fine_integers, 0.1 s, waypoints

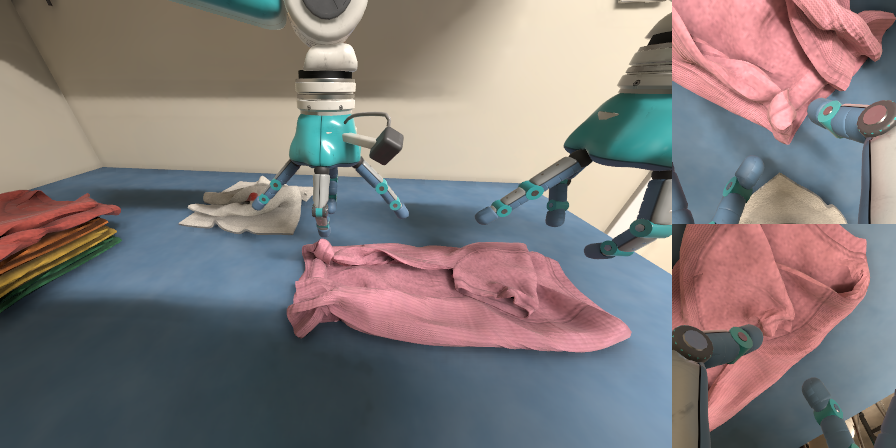R 376 -238 123, 1 0 -100, -100 6 -1, 40, tips 0 -27 123, 96 0 109, 0 27 123, -95 0 110. L 429 28 103, 0 0 -100, -100 7 0, 44, tips 0 29 123, 96 0 108, 0 -29 123, -96 0 109. Base. Head 3 32. Camera 167 4 253, 85 4 -52, 5 -100 0
37638,-23840,12257,-21453,22879,-48,4034,0,-2691,12289,9579,0,10852,0,2683,12293,-9487,0,10983,42864,2826,10336,-21434,22964,52,4432,0,2893,12319,9599,0,10848,0,-2880,12278,-9601,0,10879,0,0,0,497,5513

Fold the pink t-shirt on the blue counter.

40486,-20695,12257,-21337,22969,97,4425,0,-2891,12289,9609,0,10827,0,2883,12293,-9676,0,10842,39818,3675,10336,-21469,22962,-96,3975,0,2791,12319,9699,0,10847,0,-2780,12278,-9643,0,10867,-39,0,0,476,5514
